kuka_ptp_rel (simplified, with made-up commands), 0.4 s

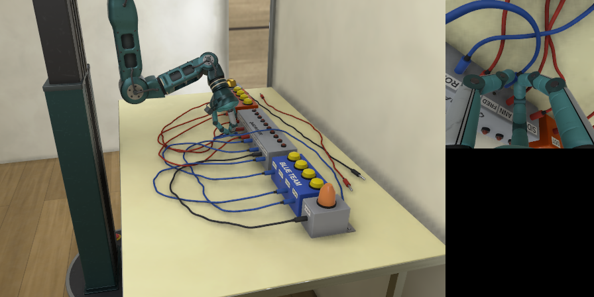R joints -7 -6 116 -40 -92 -104, 390 -38 827, 16 0 -99, -27 96 -4, 3, tips 0 -17 152, 5 3 150, -6 4 149. Torso joints 704. Base. Camera 123 -1321 1417, 17 88 -45, 98 -19 -1

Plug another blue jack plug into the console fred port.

PTP_REL {A1 0.45, A2 0.54, A3 -0.86, A4 0.31, A5 0.81, A6 -0.55}
GRIP(28.4)
